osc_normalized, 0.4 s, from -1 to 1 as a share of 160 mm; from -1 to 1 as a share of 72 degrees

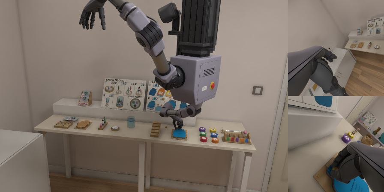R 384 -430 894, 1 0 -100, -66 -76 -1, 8, tips 14 35 124, 21 57 125, 5 59 124, -12 43 56, -28 41 51. L 293 483 1753, 0 0 -100, -100 0 0, 96, tips 15 12 123, 26 -105 124, 5 -106 125, -16 -106 122, -40 -102 103. Base. Camera -720 1244 1783, 64 -71 -29, -74 -67 2

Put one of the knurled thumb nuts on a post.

[-0.007, -0.003, 0.005, -0.002, 0.000, -0.317, 1.00, -0.011, -0.064, 0.025, 0.006, 0.030, 0.012, 0.000, 0.030, 0.013, 0.000, 0.000, 0.000, 0.000, 0.000, 0.000, 0.000, 0.000, 0.000, 0.000, 0.000, 0.000, -1.00, 0.000, 0.000, 0.000, 0.000, 0.000, 0.000, 0.000, 0.000, 0.000, 0.000, 0.000, 0.000, 0.000, 0.000, 0.000, 0.000, 0.000, 0.000]
